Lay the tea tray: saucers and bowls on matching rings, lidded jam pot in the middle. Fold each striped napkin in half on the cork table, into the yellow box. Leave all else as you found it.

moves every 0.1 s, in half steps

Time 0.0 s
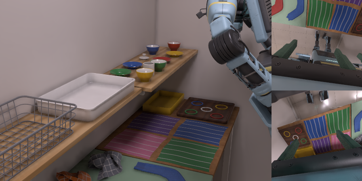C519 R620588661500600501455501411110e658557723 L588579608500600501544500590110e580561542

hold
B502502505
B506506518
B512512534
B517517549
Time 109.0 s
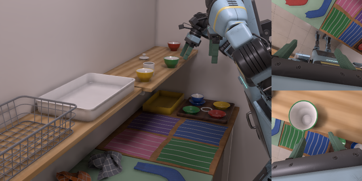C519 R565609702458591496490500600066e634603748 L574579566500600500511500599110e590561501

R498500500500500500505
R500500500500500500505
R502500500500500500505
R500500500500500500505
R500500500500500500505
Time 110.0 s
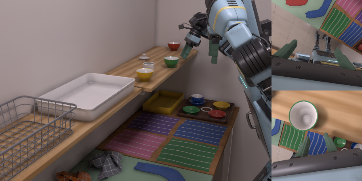C519 R565609702458591496490500600041e634603748 L574579566500600500511500599110e590561501

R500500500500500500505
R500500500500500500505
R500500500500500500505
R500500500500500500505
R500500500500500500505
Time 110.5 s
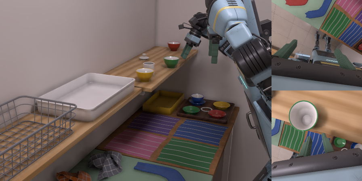C519 R565609702458591496490500600030e634603748 L574579566500600500511500599110e590561501

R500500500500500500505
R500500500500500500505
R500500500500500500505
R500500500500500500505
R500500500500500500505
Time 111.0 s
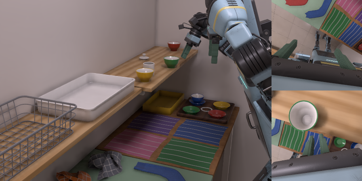C519 R565609702458591496490500600016e634603748 L574579566500600500511500599110e590561501

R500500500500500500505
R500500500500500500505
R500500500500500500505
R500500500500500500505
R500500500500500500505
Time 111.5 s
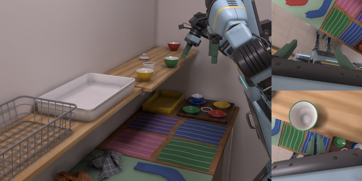C519 R565609702458591496490500600005e634603748 L574579566500600500511500599110e590561501

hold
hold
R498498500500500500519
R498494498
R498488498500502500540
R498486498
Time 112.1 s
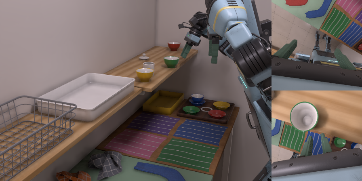C519 R565608702458591496491500600031e633602748 L574579566500600500511500599110e590561501

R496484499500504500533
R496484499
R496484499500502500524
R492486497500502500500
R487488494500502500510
